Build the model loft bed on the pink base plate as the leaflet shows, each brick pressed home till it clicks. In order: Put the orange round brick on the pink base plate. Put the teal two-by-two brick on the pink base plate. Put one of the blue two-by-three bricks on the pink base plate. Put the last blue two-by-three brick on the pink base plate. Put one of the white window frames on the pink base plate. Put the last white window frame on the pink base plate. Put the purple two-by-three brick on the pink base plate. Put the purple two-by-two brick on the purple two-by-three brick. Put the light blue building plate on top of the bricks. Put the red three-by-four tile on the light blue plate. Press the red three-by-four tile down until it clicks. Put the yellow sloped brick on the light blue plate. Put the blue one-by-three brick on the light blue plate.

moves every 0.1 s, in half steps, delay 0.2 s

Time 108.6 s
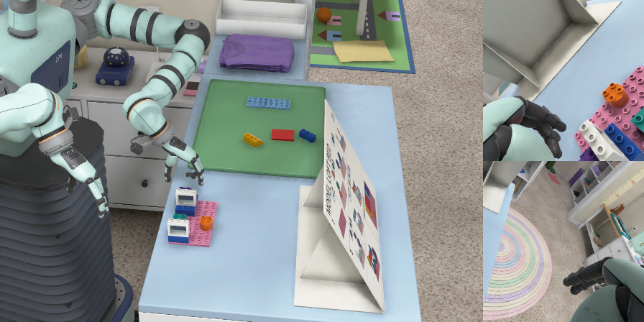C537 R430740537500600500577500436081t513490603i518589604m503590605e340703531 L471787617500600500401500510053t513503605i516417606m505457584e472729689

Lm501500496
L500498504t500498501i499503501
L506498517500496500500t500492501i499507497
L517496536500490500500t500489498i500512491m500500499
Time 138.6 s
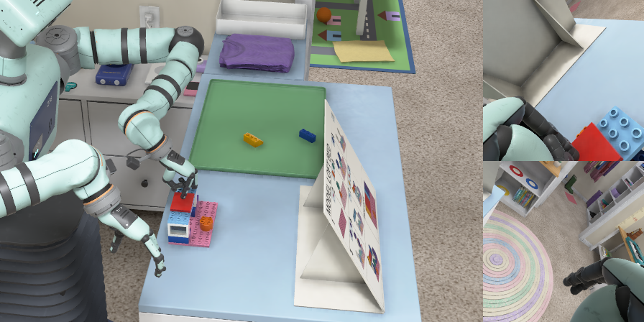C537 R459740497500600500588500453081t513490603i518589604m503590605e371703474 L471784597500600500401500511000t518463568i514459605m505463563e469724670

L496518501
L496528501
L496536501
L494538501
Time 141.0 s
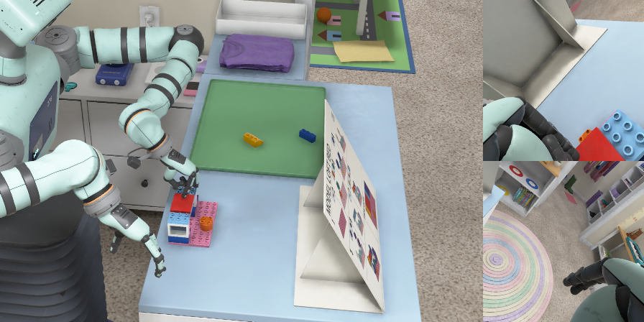C537 R459740497500600500588500453081t513490603i518589604m503590605e371703474 L472782597500600500401500510000t518463567i515460604m505464563e469723670

L498498502i500501500
hold
Lt500500502i499496501
Lt499502515i499483504m500499511
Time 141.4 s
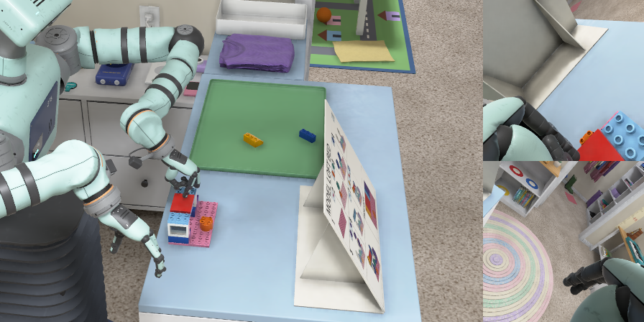C537 R459740497500600500588500453081t513490603i518589604m503590605e371703474 L473782597500600500401500510000t518463567i515461604m505464563e469723670

Lt497517532i500466503m499489528
Lt496541534i502460501m498464540
Lt496545522i503467497m499454531
Lt498531508i504477496m500458516
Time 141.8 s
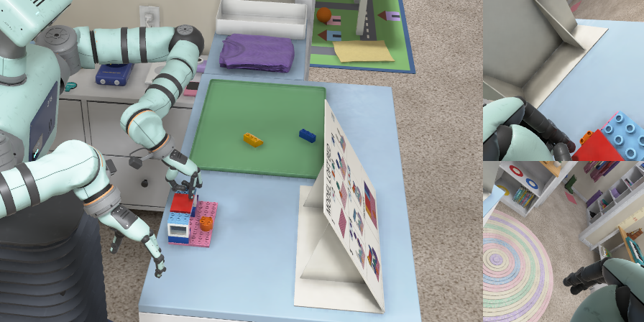C537 R459740497500600500588500453081t513490603i518589604m503590605e371703474 L473782597500600500401500510005t516469589i514441608m504460581e469723670

Lt499516499m500475503
Lt500506499m500488500
Lt500504499
Lt500499500i500501500m500499499
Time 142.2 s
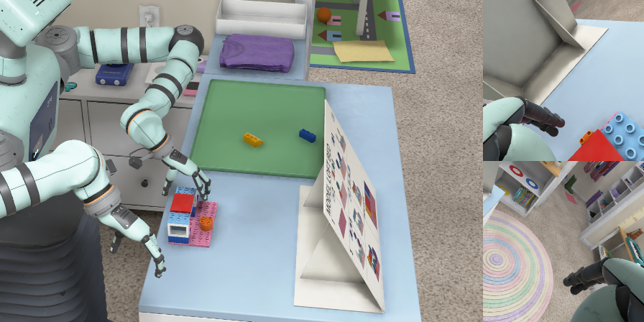C537 R459740497500600500588500453081t513490603i518589604m503590605e371703474 L473782597500600500401500510080t513508604i518413605m504414606e469723670

L503496512500502500500t500493501i500507501m500506500
L508496525500504500500t500489501i500512501m500512500
L517498547500510500500t500493500i500506500m500511500
L530498575500518500500t500495500i500504500m500505500
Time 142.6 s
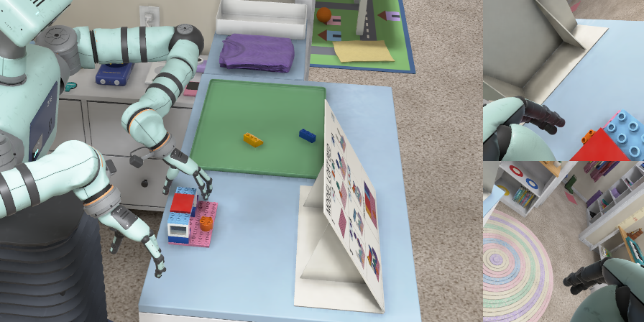C537 R459740497500600500588500453081t513490603i518589604m503590605e371703474 L474782598500600500401500512078t513506604i518416605m503414605e469723672

L541498597500522500500t500499500
L546498611500524500500t500493500i500505500m500502500
L547498616500526500500t500499500i500502500m500502500
L549498616500526500500t500495500i500502500
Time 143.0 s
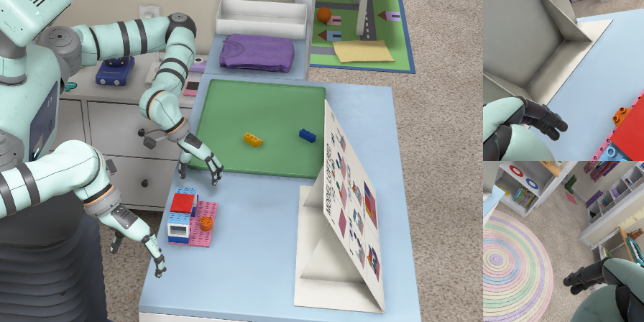C537 R459740497500600500588500453081t513490603i518589604m503590605e371703474 L481782616499600500403499525065t513499605i518422605m503422605e463726692

L549498616500526500500t500502500i500499500
L549496616500528498500
L549496616500528498500
L549498616500526500500
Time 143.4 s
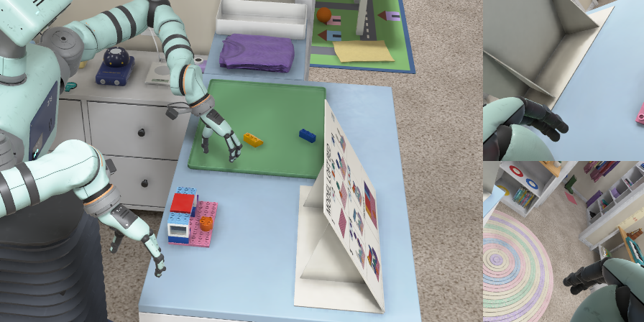C537 R459740497500600500588500453081t513490603i518589604m503590605e371703474 L494782644500600500412500547060t513497605i518424605m503423605e441722720

L548500610500526500500
L544502605500524500500
L540512593502522498500
L532526579502520498500
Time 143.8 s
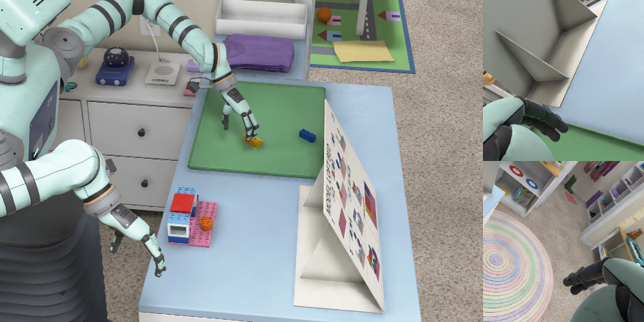C537 R459740498500600500588500453081t513490603i518589604m503590605e371703474 L504783666499600500421500561061t513498605i518424605m503423605e433719726

L524540562502516500500
L518550545500512500500
L511546530
L506530517502504498500
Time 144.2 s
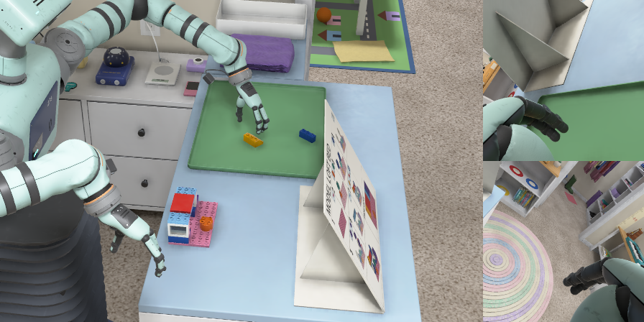C537 R459740498500600500588500453081t513490603i518589604m503590605e371703474 L511790682499600500430500571061t513498605i518424605m503423605e432723727

L502514508e509504494
Le505500497
hold
hold
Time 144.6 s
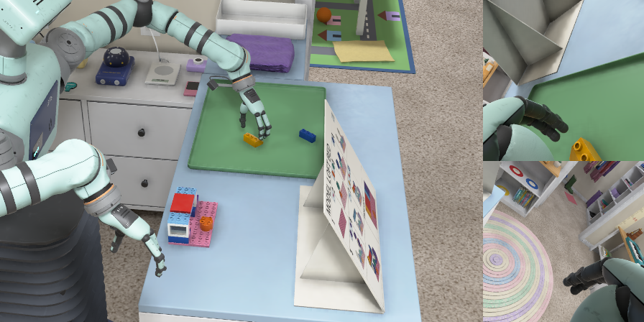C537 R459740498500600500588500453081t513490603i518589604m503590605e371703474 L513796686500600500432500573061t513498605i518424605m503423605e433728726

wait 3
L498496498
hold
L498496498
hold
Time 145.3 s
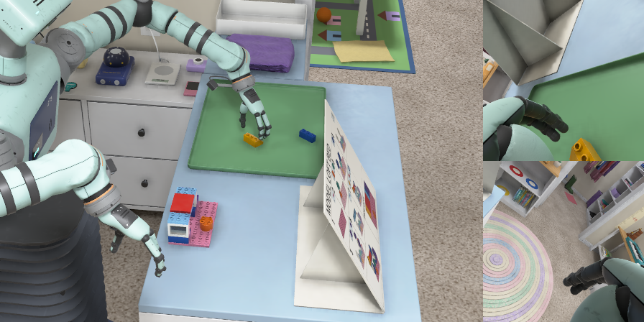C537 R459740498500600500588500453081t513490603i518589604m503590605e371703474 L513796686500600500432500573061t513498605i518424605m503423605e433728726

hold
L498510500
L496522501
L496524501
L498522498
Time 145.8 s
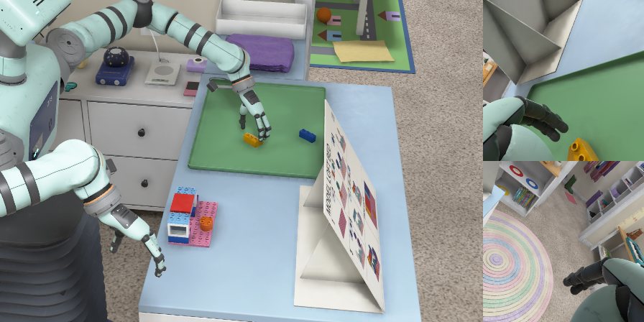C537 R459740498500600500588500453081t513490603i518589604m503590605e371703474 L513798686500600500432500573061t513498605i518424605m503423605e434728726

L498512498
hold
L498496500
hold
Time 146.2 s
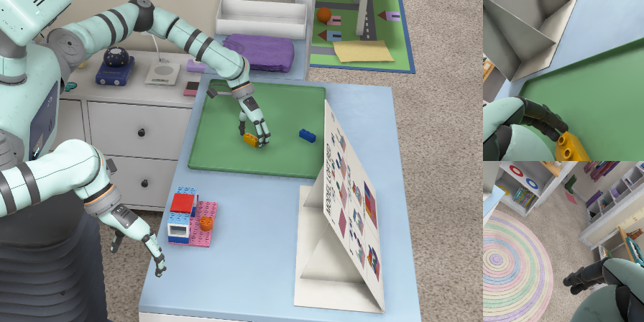C537 R459740498500600500588500453081t513490603i518589604m503590605e371703474 L513802686500600500432500573061t513498605i518424605m503423605e434731726

Lt500497500i500503500m500503500
Lt500495500i500505500m500505500
Lm500505500
Lt500495500i500505500m500505500
Lt500496500i500505500m500505500
Lt500496500i500505500m500505500
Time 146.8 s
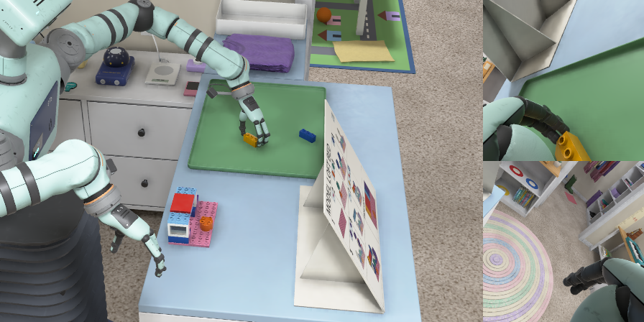C537 R459740498500600500588500453081t513490603i518589604m503590605e371703474 L513802686500600500432500573053t513494605i518428605m504428605e434731726

Lt500496500i500505500m500505500
Lt500496500i500505500m500505500
Lt500499500i500501500m500501500
Lt500489499i500506499m500503499
Lt501479496i500511498m500505498
Lt502472494i499516497m500508498
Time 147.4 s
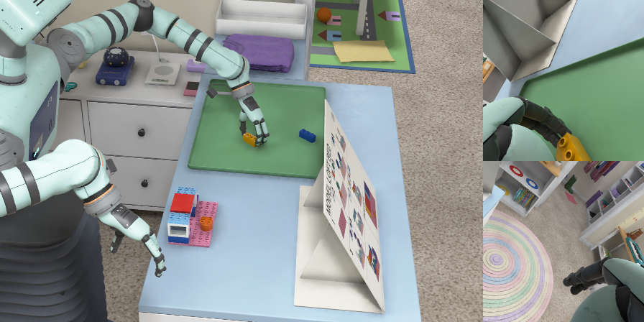C537 R459740498500600500588500453081t513490603i518589604m503590605e371703474 L513802686500600500432500573045t513491605i518434605m504434606e434731726

L498496498
L497484497t502473494i499518496m500511498
L493468489500498500500
L483446463500492500500
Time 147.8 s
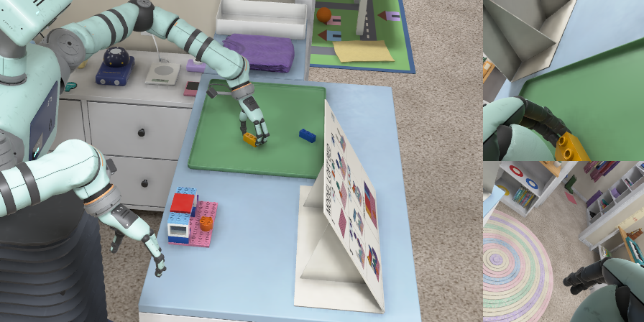C537 R459740498500600500588500453081t513490603i518589604m503590605e371703474 L513802686500600500432500573042t513488604i517434605m503434605e434731726

L473428436500486500500
L461422408500482502500
L452428388498478502500
L448450379498476500500
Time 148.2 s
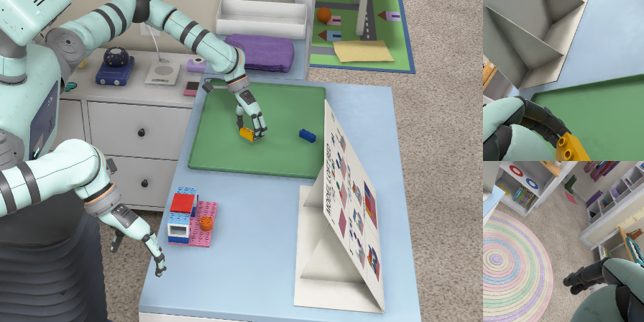C537 R459740498500600500588500453081t513490603i518589604m503590605e371703474 L508790675500600501426500568042t513489604i517435605m503434605e432721726

L447474377500476500500
L450488378498476500500
L450494378498476500500e571514445
L449496376498474500500
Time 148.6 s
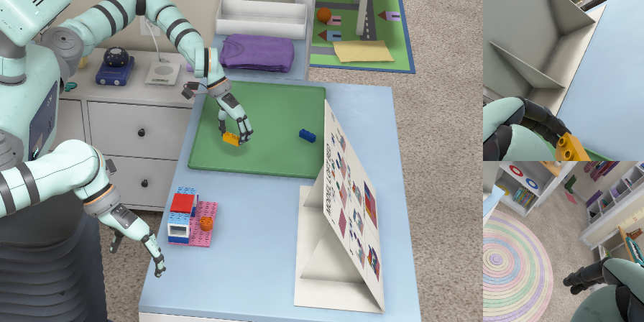C537 R459740497500600500588500453081t513490603i518589604m503590605e372703474 L497781648500600501416500554042t513489604i517435605m503434605e440720720

L449496376498474500500
L448496379498476500500
L448498379500476500500
L451498384500476500500
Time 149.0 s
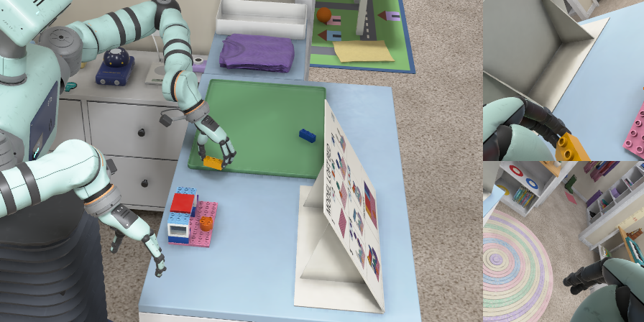C537 R459740497500600500588500453081t513490603i518589604m503590605e372703474 L487781625500600500408500539042t513489604i517435605m503434605e454723707

L452496390500478500500
L458496405500480500500
L464498422498484500500
L472496441498488500500
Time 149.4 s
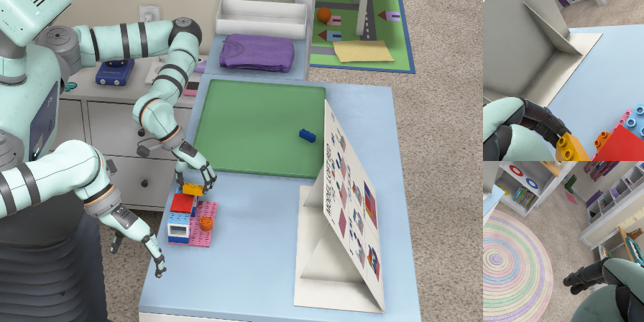C537 R459740497500600500588500453081t513490603i518589604m503590605e372703474 L476781598500600501402500522042t513489604i517435605m503434605e468723676

L480496457500490500500
L486500474
L491504490498498500500
L498502498t501473494
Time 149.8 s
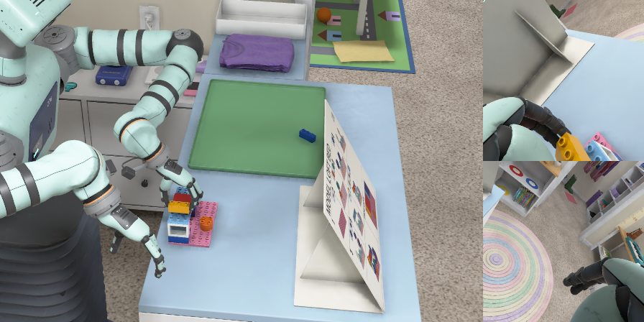C537 R459740497500600500588500453081t513490603i518589604m503590605e372703474 L470781583500600501401500511042t513489604i517435605m503434605e469719655

hold
hold
hold
hold
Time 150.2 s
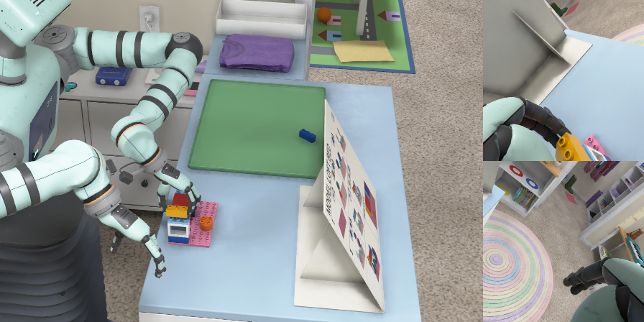C537 R459740497500600500588500453081t513490603i518589604m503590605e372703474 L470782582499600500401499511042t513489604i517435605m503434605e469720654

hold
L499498504
hold
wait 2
L498504502500498498500
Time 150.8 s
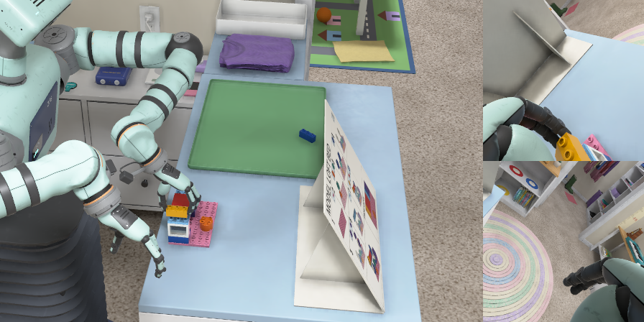C537 R459740497500600500588500453081t513490603i518589604m503590605e371703474 L470782583499600500401499511042t513489604i517435605m503434605e469720654

L500512502
L500512502
L499506504
L499504504
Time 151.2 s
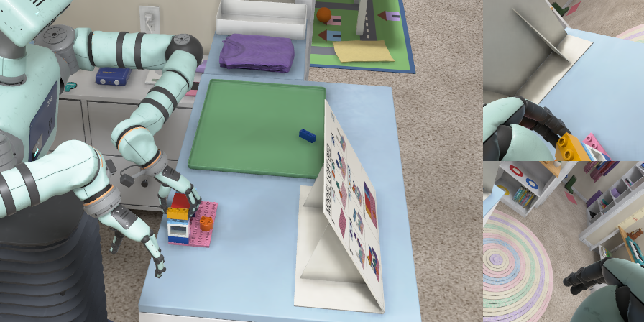C537 R459740497500600500588500453081t513490603i518589604m503590605e372703474 L470784583500600500400500510042t513489604i517435605m503434605e469722654

L499502504
L497502505
hold
L498502502
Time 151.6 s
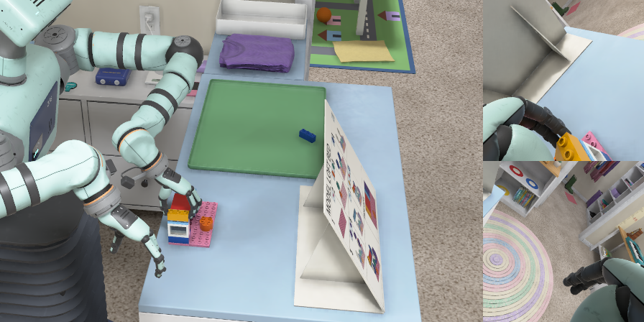C537 R459740497500600500588500453081t513490603i518589604m503590605e371703474 L470785583500600500400500510042t513489604i517435605m503434605e469722654

hold
hold
L498508502t501471492i500518496
L498514502t501469492i500519496m501511497
